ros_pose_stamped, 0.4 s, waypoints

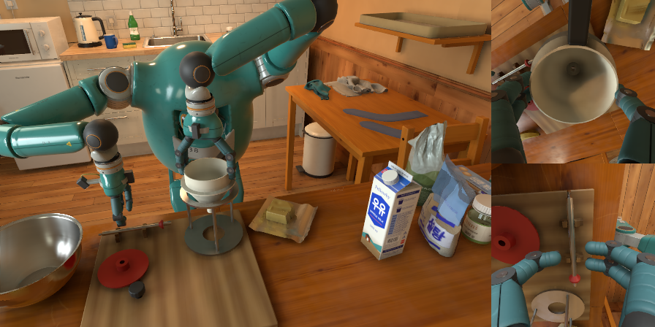R 365 -240 78, 0 1 -100, -100 -1 0, 29, tips 0 -23 130, 12 22 130, -12 22 130. L 419 -18 217, 0 0 -100, 49 87 0, 102, tips 0 61 146, 12 -58 147, -12 -58 147. Base. Camera 1076 -58 609, -85 17 -50, 21 98 -3
right_pose: {position: {x: 0.3649, y: -0.2402, z: 0.0778}, orientation: {x: -0.709, y: 0.705, z: 0.002, w: 0.003}}
right_gripper: {position: 0.0287}
right_thumb: {thumb_x: 0.0000, thumb_y: -0.0235, thumb_z: 0.1296}
right_index: {index_x: 0.0115, index_y: 0.0222, index_z: 0.1305}
right_middle: {middle_x: -0.0115, middle_y: 0.0224, middle_z: 0.1302}
left_pose: {position: {x: 0.4187, y: -0.0178, z: 0.2166}, orientation: {x: -0.256, y: -0.967, z: 0.001, w: 0.001}}
left_gripper: {position: 0.1020}
left_thumb: {thumb_x: 0.0000, thumb_y: 0.0609, thumb_z: 0.1458}
left_index: {index_x: 0.0115, index_y: -0.0581, index_z: 0.1470}
left_middle: {middle_x: -0.0115, middle_y: -0.0584, middle_z: 0.1469}
base: {forward: 0.0000, left: 0.0000, turn_left: 0.000}

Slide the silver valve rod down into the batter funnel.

right_pose: {position: {x: 0.3669, y: -0.2322, z: 0.0335}, orientation: {x: -0.708, y: 0.706, z: 0.002, w: 0.004}}
right_gripper: {position: 0.0188}
right_thumb: {thumb_x: 0.0000, thumb_y: -0.0196, thumb_z: 0.1296}
right_index: {index_x: 0.0115, index_y: 0.0145, index_z: 0.1305}
right_middle: {middle_x: -0.0115, middle_y: 0.0156, middle_z: 0.1303}
left_pose: {position: {x: 0.4188, y: -0.0178, z: 0.1965}, orientation: {x: -0.256, y: -0.967, z: 0.002, w: -0.002}}
left_gripper: {position: 0.0872}
left_thumb: {thumb_x: 0.0000, thumb_y: 0.0434, thumb_z: 0.1469}
left_index: {index_x: 0.0115, index_y: -0.0450, index_z: 0.1480}
left_middle: {middle_x: -0.0115, middle_y: -0.0448, middle_z: 0.1479}
base: {forward: 0.0000, left: 0.0004, turn_left: 0.000}
